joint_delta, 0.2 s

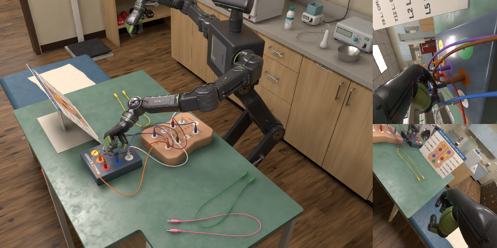R joints 82 91 -60 101 110 -77 -23, 403 -430 1109, -1 1 -100, 81 58 0, 11, tips 17 28 107, 17 66 108, 6 43 74, -10 40 66, -21 39 60. L joints 91 32 -107 67 31 -67 29, 695 364 988, 13 80 -58, -99 16 0, 0, tips 16 -38 106, 19 -53 109, 7 -45 62, -10 -43 56, -22 -42 50. Torso joints 431. Base. Camera 806 1437 1989, -28 -73 -62, -94 35 1

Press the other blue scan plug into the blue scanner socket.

R500500500499500500499500t500500500i500500500m500500500l500500500 L496517530497554529485500t503486492i504514489r500500500l500500500 B500500500
